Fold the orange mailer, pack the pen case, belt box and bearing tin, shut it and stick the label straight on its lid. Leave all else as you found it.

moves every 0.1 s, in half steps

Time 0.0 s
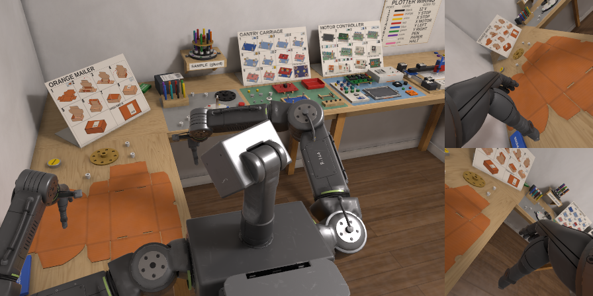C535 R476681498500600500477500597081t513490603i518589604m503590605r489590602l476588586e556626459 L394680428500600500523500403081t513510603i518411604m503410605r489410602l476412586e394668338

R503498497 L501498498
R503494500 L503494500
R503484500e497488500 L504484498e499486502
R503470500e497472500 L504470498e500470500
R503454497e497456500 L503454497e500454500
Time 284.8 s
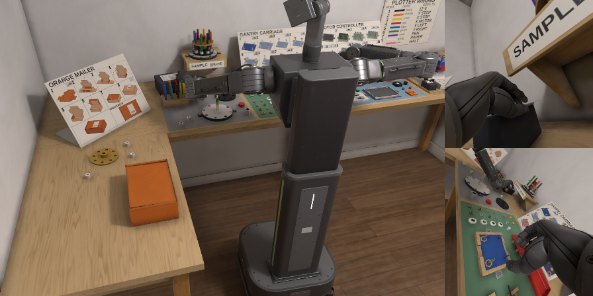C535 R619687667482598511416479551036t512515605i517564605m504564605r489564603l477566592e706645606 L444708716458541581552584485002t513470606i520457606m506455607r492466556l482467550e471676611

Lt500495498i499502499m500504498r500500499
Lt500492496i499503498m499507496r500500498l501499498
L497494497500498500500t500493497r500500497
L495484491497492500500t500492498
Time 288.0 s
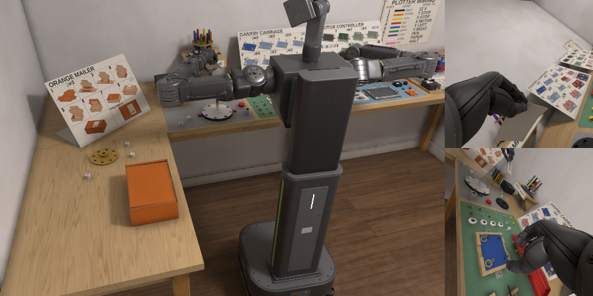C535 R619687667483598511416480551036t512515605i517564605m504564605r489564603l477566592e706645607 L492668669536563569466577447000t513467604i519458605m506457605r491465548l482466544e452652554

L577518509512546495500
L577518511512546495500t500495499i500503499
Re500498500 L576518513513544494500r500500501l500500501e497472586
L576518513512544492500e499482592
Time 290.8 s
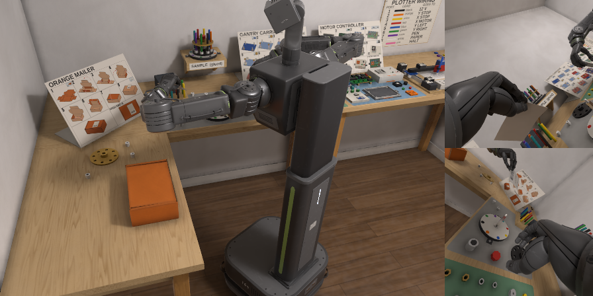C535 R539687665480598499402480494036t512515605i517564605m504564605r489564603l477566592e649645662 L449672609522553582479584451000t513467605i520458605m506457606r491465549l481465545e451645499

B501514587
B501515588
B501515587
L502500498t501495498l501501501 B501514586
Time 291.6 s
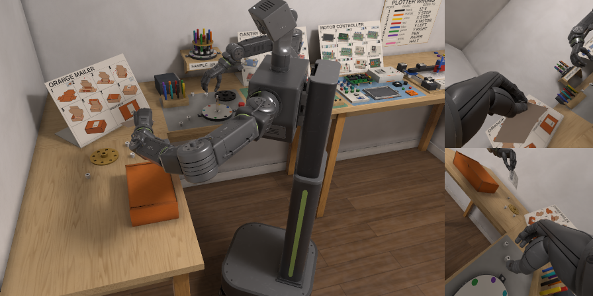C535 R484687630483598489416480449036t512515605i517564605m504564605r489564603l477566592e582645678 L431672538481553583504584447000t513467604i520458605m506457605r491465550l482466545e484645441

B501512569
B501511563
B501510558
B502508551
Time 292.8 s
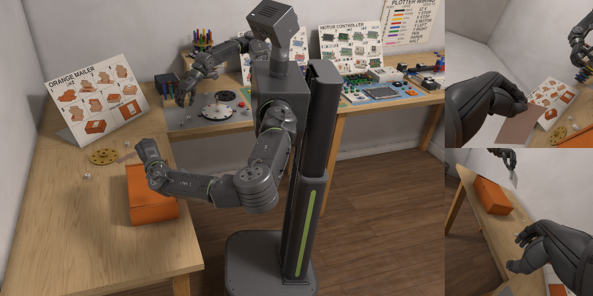C535 R461687596486598485435479427036t512515605i517564605m504564605r489564603l477566592e537645670 L438672493458553573520584450000t513467604i520458605m506457605r491465550l482466545e520645414

hold
hold
E499501
E489516
E473542
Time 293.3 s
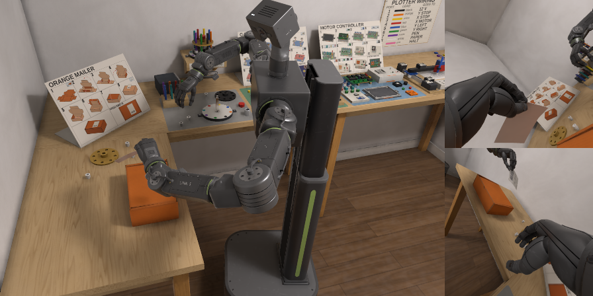C535 R461687596486598485435479427036t512515605i517564605m504564605r489564603l477566592e537645670 L438672493458553573520584450000t513467604i520458605m506458605r491465550l482466545e520645414

E457569
E450579
E458566
hold
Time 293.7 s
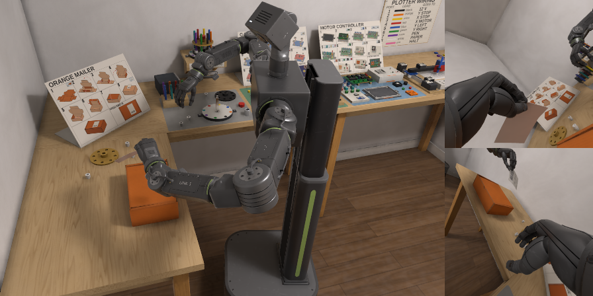C535 R461687596486598485435479427036t512515605i517564605m504564605r489564603l477566592e537645670 L438672493458553573520584450000t513467604i520458605m506457605r491465550l482466545e520645414

hold
hold
hold
hold
hold
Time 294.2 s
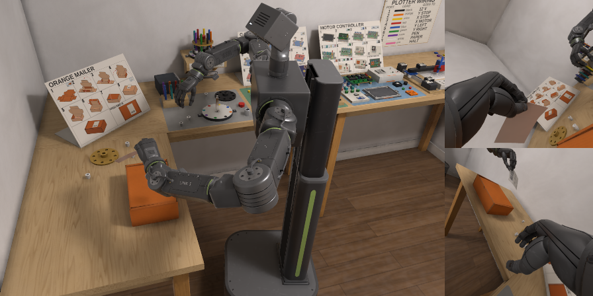C535 R461687596486598485435479427036t512515605i517564605m504564605r489564603l477566592e537645670 L438672493458553573520584450000t513467604i520458605m506457605r491465550l482466546e520645414

hold
R484504458503490499500 L528524502501488498500
R469508413503480499500 L549550503503476499500
R454510378504474500500 L554572502503474497500
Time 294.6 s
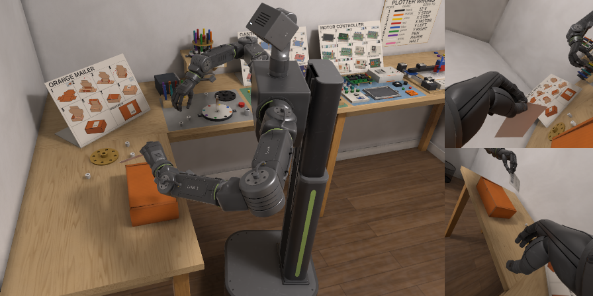C535 R458688588488598485440481422036t512515605i517564605m504564605r489564603l477566592e529651669 L442677493452553570524585453000t513467604i520458605m506458605r491465550l482466546e524647413

R451510370504472500500 L539578502501482498500t500494498
R449510369504472500500 L523578502499492497500t500493498i499503499l500499499
R451512370505470498500e359564405 L514574502500498496500t500494498
R453512371505470498500 L512570503t500495498i500503499m499502499
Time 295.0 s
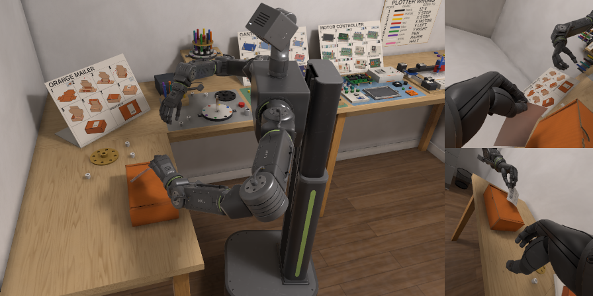C535 R449690566492599486454484413036t512515605i517564605m504564605r489564603l477566592e503668656 L446690493449553568528585455000t513467604i519458605m506457605r491465550l482466545e525651413

R454510369504470500500 L512568503502500495500
R453510371504472500500 L512564503501500492500l501500501
R451510370504472500500 L510556502502500490500i499502499
R451512370504472500500 L508546501
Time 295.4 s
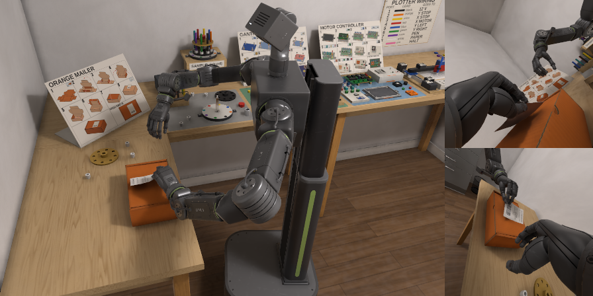C535 R441692543496599488470488406036t512515605i517564605m504564605r489564603l477566592e484673636 L447701493451555568532584456000t513468604i520458605m505457605r491465550l482466545e521653414

R453512371504470500500 L505534502
R452512373504470502500 L504520502
R452512373504472502500 L504508502
R450512372502472501500
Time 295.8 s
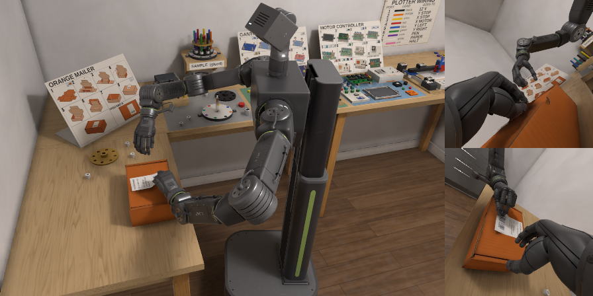C535 R432695521498600491487491401036t512515605i517564605m504564605r489564603l477566592e472672613 L448705493452555568533584456000t513468604i520458605m505457605r491465550l482466545e519655415

R450512372503472499500
R450512374503472499500
R455512381504474500500e493436332
R469508418501482503500
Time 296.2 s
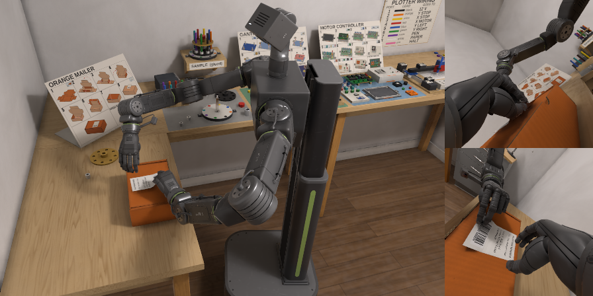C535 R424697499502600494504494400036t512515605i517564605m504564605r489564603l477566592e468666585 L448705493452555568533584456000t513468604i520458605m505457605r491465550l482466545e519655415

R483502459
R494498493498498504500
hold
R500498504
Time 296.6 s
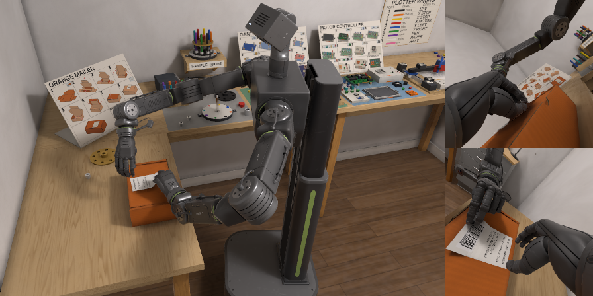C535 R423697496501600493506493400036t512515605i517564605m504564605r489564603l477566592e468662577 L448705494452555568533584456000t513468604i520458605m505457605r491465550l482466545e519655415

hold
hold
hold
hold
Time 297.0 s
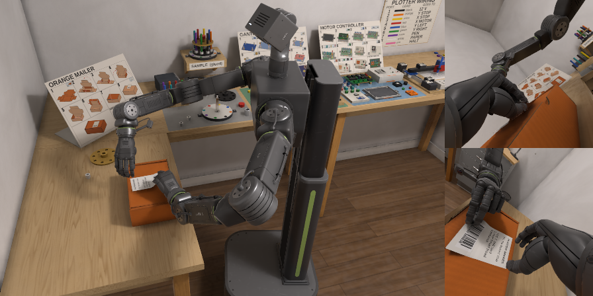C535 R422697496501600493506493400036t512515605i517564605m504564605r489564603l477566592e468662577 L448705493452555568533584456000t513468604i520458605m505457605r491465550l482466545e519655415

R502498505
R501498507 L503498503
hold
hold
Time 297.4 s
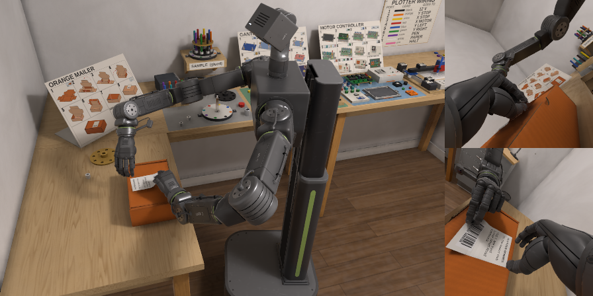C535 R422697497500600493506493400036t512515605i517564605m504564605r489564603l477566592e468662577 L448705494452555568533584456000t513468604i520458605m505457605r491465550l482466545e519655415

hold
R511508494e500498496 L505498498500504500500
R520518485e499498493 L507498494500508500500
R526526477e501498492 L508498493500512500500
R526526477500498500500e503500488 L508500493500512500500
